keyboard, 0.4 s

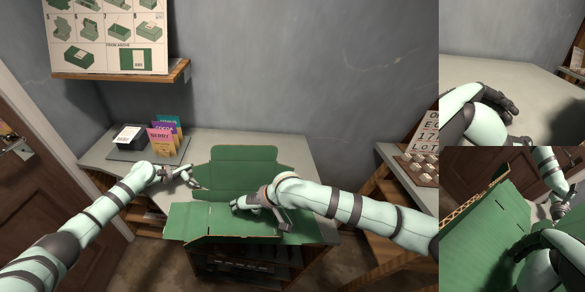R 73 553 294, 1 99 12, -97 -2 23, 54, tips 11 5 104, 18 71 105, 4 71 105. L -76 543 421, 80 47 -36, -41 0 -91, 32, tips 13 -17 104, 18 -62 105, 3 -62 105. Base. Head 8 34. Camera 1368, -1 66 75, 100 2 0

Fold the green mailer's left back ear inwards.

R> x15 thumb 2 3 1 L> f2 w2
